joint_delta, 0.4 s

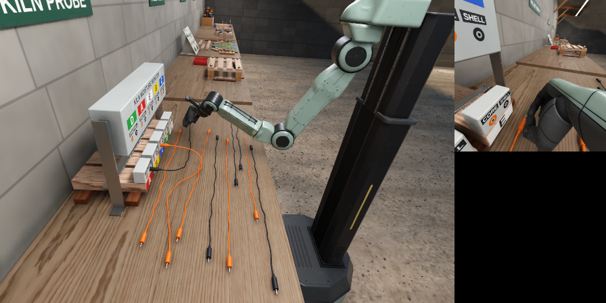R joints 9 21 97 -31 -78 83, 723 -200 55, 55 1 -83, 6 -100 3, 0, tips 22 47 128, 25 62 130, 8 53 82, -13 50 73. Torso joints 610. Base. Camera 535 939 622, -3 -85 -53, -100 0 6

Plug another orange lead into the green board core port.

R501513486494477523501t500501499i500499499m500500500r500500500 B500500500
